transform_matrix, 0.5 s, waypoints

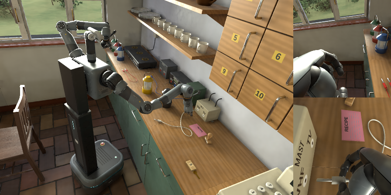R 557 -592 931, 53 15 -84, -65 -57 -51, 2, tips 16 32 107, 25 56 108, 6 45 64, -13 42 57. L 400 282 1234, 41 -5 -91, 4 -100 7, 13, tips 17 -26 107, 26 -67 109, 6 -44 75, -13 -40 67. Base. Camera -612 -1146 1892, 61 55 -57, 70 -71 7
right matrix: 0.550 -0.648 0.527 0.557 -0.810 -0.568 0.147 -0.592 0.205 -0.508 -0.837 0.931; gripper: 0.002; thumb: 0.016 0.032 0.107; index: 0.025 0.056 0.108; middle: 0.006 0.045 0.064; ring: -0.013 0.042 0.057
left matrix: 0.912 0.035 0.410 0.400 0.059 -0.997 -0.046 0.282 0.407 0.067 -0.911 1.234; gripper: 0.013; thumb: 0.017 -0.026 0.107; index: 0.026 -0.067 0.109; middle: 0.006 -0.044 0.075; ring: -0.013 -0.040 0.067
base: 0.000 0.000 0.000

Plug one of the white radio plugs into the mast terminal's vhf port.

right matrix: 0.549 -0.682 0.484 0.582 -0.820 -0.551 0.153 -0.602 0.162 -0.481 -0.862 0.931; gripper: 0.000; thumb: 0.018 0.042 0.103; index: 0.024 0.047 0.103; ring: -0.013 0.041 0.057
left matrix: 0.912 0.035 0.408 0.401 0.060 -0.997 -0.046 0.282 0.406 0.067 -0.912 1.234; thumb: 0.017 -0.025 0.108; index: 0.025 -0.067 0.109; middle: 0.006 -0.044 0.076; ring: -0.013 -0.041 0.067
